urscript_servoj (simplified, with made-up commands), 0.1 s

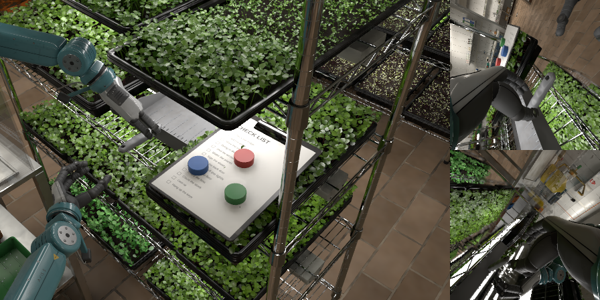R joints 53 -21 -97 56 12 9 -51, 339 369 48, 61 79 -8, -79 60 -10, 55, tips 15 12 124, 21 82 126, 4 82 125. L joints -33 84 24 103 91 -37 -48, 442 488 76, 28 27 -92, -70 72 0, 46, tips 15 -16 124, 21 -77 126, 4 -77 125. Torso joints 409. Camera 571 -371 812, 6 72 -69, 100 -8 0
right: servoj([0.9287, -0.3605, -1.6997, 0.9705, 0.2027, 0.1539, -0.8865])
right: rq_move(108)
right: set_thumb([0.015, 0.012, 0.124])
right: set_index([0.021, 0.082, 0.126])
right: set_middle([0.004, 0.082, 0.125])
left: servoj([-0.5787, 1.4682, 0.4232, 1.7951, 1.5924, -0.6437, -0.8358])
left: rq_move(132)
left: set_thumb([0.015, -0.016, 0.124])
left: set_index([0.021, -0.077, 0.126])
left: set_middle([0.004, -0.077, 0.125])
set_torso([0.409])

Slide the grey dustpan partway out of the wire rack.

right: servoj([0.9274, -0.3610, -1.7003, 0.9675, 0.2022, 0.1567, -0.8869])
right: rq_move(107)
right: set_middle([0.004, 0.083, 0.125])
left: servoj([-0.6129, 1.5784, 0.2976, 1.7354, 1.7097, -0.4686, -0.8892])
left: rq_move(153)
left: set_thumb([0.015, -0.020, 0.124])
left: set_index([0.021, -0.074, 0.125])
left: set_middle([0.004, -0.076, 0.125])
